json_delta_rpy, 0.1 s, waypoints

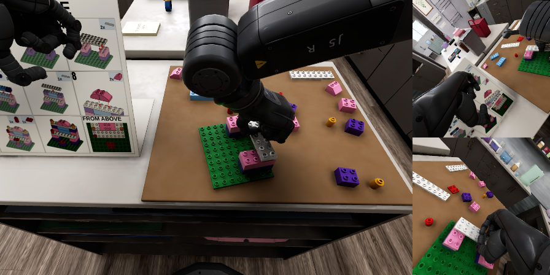R 427 -94 60, 1 0 -100, 24 -97 0, 0, tips 17 37 105, 20 52 107, 6 43 74, -10 40 66, -21 39 60. L 408 222 222, 1 0 -100, -94 34 -1, 21, tips 16 -22 107, 17 -72 108, 7 -44 74, -10 -41 66, -21 -39 59. Base. Head 2 42. Camera 167 4 388, 60 2 -80, 3 -100 -1

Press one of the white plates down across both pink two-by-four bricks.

{"right": {"position": {"x": -2.0, "y": 0.9, "z": -20.6}, "rotation": {"roll": 0.7, "pitch": -0.1, "yaw": 0.0}, "thumb": {"thumb_x": 0.0, "thumb_y": 3.0, "thumb_z": 1.0}, "index": {"index_x": -0.1, "index_y": -0.2, "index_z": 1.4}, "middle": {"middle_x": -0.1, "middle_y": 0.5, "middle_z": 0.5}, "ring": {"ring_x": -0.2, "ring_y": 0.5, "ring_z": -0.2}, "little": {"little_x": 0.4, "little_y": 0.1, "little_z": 0.1}}, "left": {"position": {"x": -0.8, "y": 0.5, "z": -0.1}, "rotation": {"roll": 0.0, "pitch": 0.1, "yaw": 0.0}, "thumb": {"thumb_x": 0.5, "thumb_y": -0.2, "thumb_z": 0.3}, "index": {"index_x": 0.0, "index_y": -0.1, "index_z": 0.0}, "middle": {"middle_x": 0.0, "middle_y": 0.0, "middle_z": 0.1}, "ring": {"ring_x": -0.1, "ring_y": 0.0, "ring_z": 0.1}, "little": {"little_x": 0.3, "little_y": 0.0, "little_z": 0.1}}, "head": {"pan": 0.8, "tilt": 0.1}}
